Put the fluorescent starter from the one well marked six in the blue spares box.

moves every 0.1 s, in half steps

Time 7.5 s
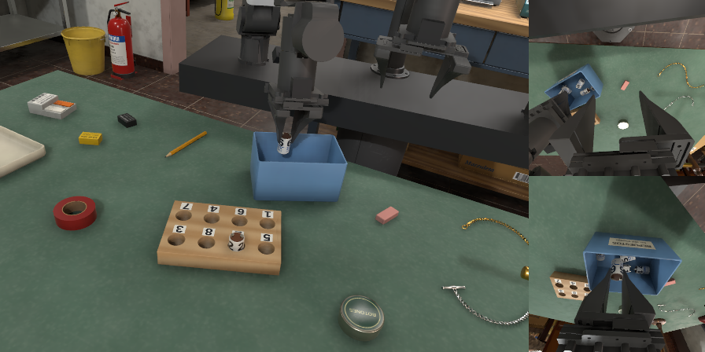C535 R517595403502599485600499508020 L567564401501600500596499471075

R494568502
R496562501
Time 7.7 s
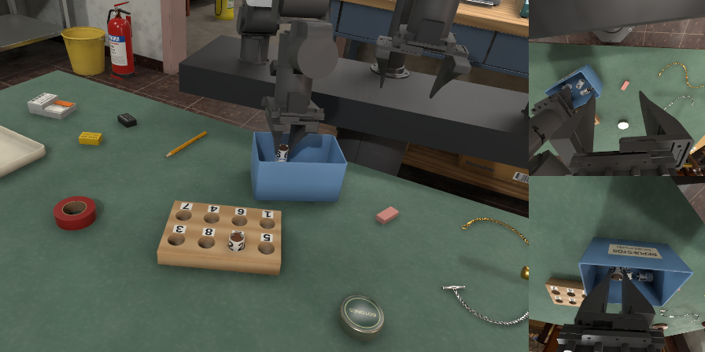C535 R517601403502599485600499508020 L567564401501600500596499471075

R496552501
R496538501
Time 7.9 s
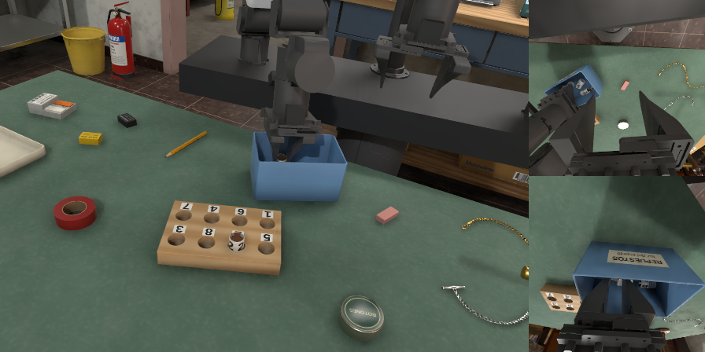C535 R517606403502599485600499508020 L567564401501600500596499471075

R497528502
R498518501
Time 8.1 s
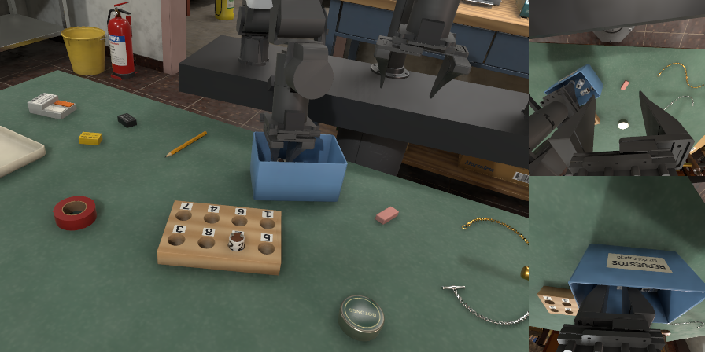C535 R517607403502599485600499508020 L567564401501600500596499471075

R498512501
hold
hold
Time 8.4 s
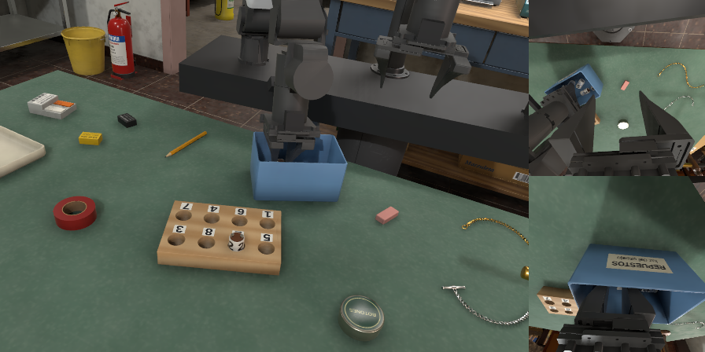C535 R517607403502599485600499508020 L567564401501600500596499471075

R497510502500500500510
hold
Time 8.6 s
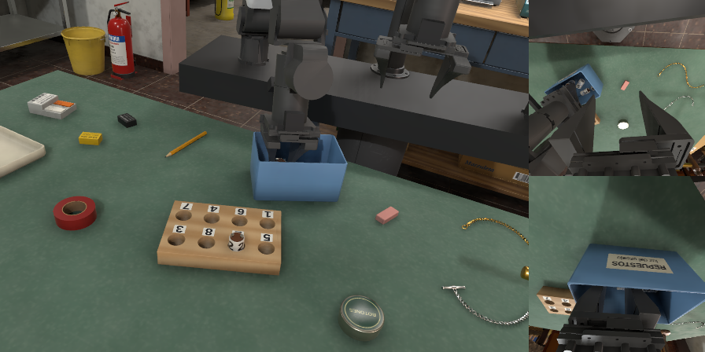C535 R517608403503599484600499508030 L567564401501600500596499471075

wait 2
R498504501
R500498503
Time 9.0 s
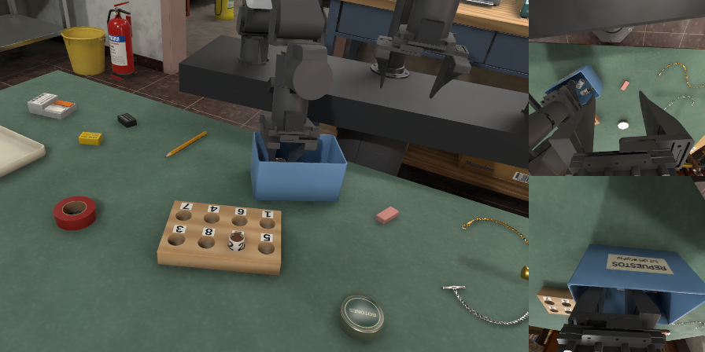C535 R517608403503599484600499508030 L567564401501600500596499471075

R500484503503500500500
R500464500
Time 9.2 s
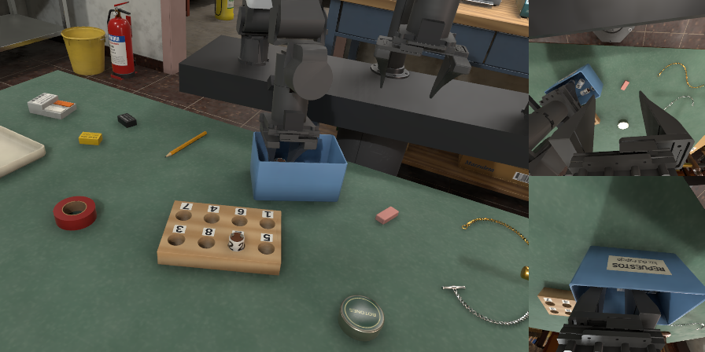C535 R517607404502599486600499509030 L567564401501600500596499471075

R501438494
R500416493
